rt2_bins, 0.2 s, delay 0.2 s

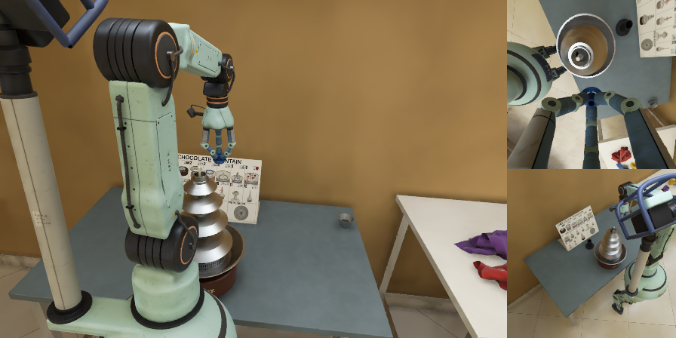R 329 -51 512, 1 -2 -100, 67 -74 2, 11, tips 0 -13 146, 11 7 146, -12 7 147. Base. Camera -509 -226 913, 88 7 -47, 10 -99 4

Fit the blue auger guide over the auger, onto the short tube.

0 127 140 122 128 128 128 255 128 128 128 128 128 128 128 128 128 128 128 128
